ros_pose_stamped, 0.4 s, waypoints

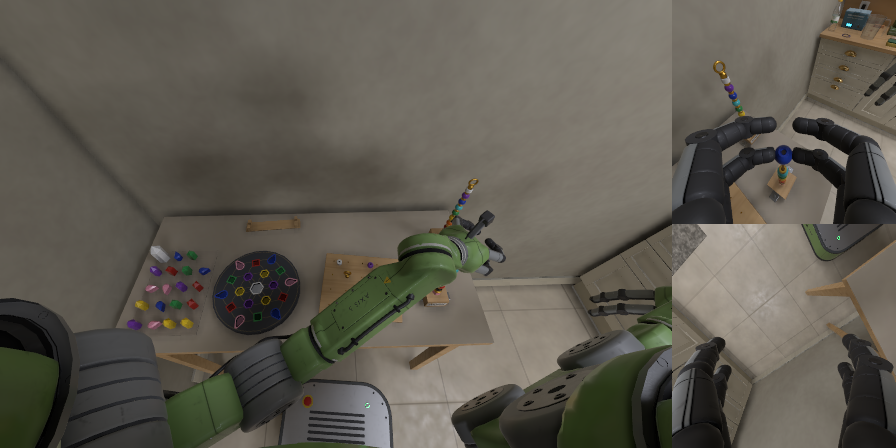R 300 -634 219, 0 0 -100, 51 86 0, 126, tips 18 -74 147, 18 74 147, -18 74 147, -18 -74 147. L 433 -294 311, 51 -67 -53, -80 -61 0, 15, tips 18 16 131, 18 -15 130, -18 -16 131, -18 16 131. Base. Camera 105 1 812, 58 4 -81, 6 -100 0
right_pose: {position: {x: 0.3005, y: -0.6341, z: 0.2189}, orientation: {x: -0.266, y: -0.964, z: 0.000, w: 0.001}}
right_gripper: {position: 0.1261}
right_thumb: {thumb_x: 0.0184, thumb_y: -0.0738, thumb_z: 0.1467}
right_index: {index_x: 0.0184, index_y: 0.0737, index_z: 0.1467}
right_middle: {middle_x: -0.0184, middle_y: 0.0737, middle_z: 0.1467}
right_ring: {ring_x: -0.0184, ring_y: -0.0737, ring_z: 0.1467}
left_pose: {position: {x: 0.4329, y: -0.2938, z: 0.3114}, orientation: {x: 0.784, y: -0.389, z: 0.434, w: 0.214}}
left_gripper: {position: 0.0149}
left_thumb: {thumb_x: 0.0182, thumb_y: 0.0156, thumb_z: 0.1309}
left_index: {index_x: 0.0184, index_y: -0.0154, index_z: 0.1302}
left_middle: {middle_x: -0.0184, middle_y: -0.0160, middle_z: 0.1305}
left_ring: {ring_x: -0.0184, ring_y: 0.0163, ring_z: 0.1306}
base: {forward: 0.0000, left: 0.0000, turn_left: 0.000}

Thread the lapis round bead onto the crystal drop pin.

right_pose: {position: {x: 0.3001, y: -0.6339, z: 0.2192}, orientation: {x: -0.266, y: -0.964, z: 0.000, w: 0.001}}
left_pose: {position: {x: 0.4336, y: -0.2955, z: 0.2850}, orientation: {x: 0.783, y: -0.389, z: 0.435, w: 0.214}}
left_gripper: {position: 0.0151}
left_thumb: {thumb_x: 0.0182, thumb_y: 0.0160, thumb_z: 0.1302}
left_index: {index_x: 0.0184, index_y: -0.0156, index_z: 0.1304}
left_middle: {middle_x: -0.0184, middle_y: -0.0094, middle_z: 0.1276}
left_ring: {ring_x: -0.0184, ring_y: 0.0102, ring_z: 0.1284}
base: {forward: -0.0001, left: 0.0000, turn_left: 0.000}
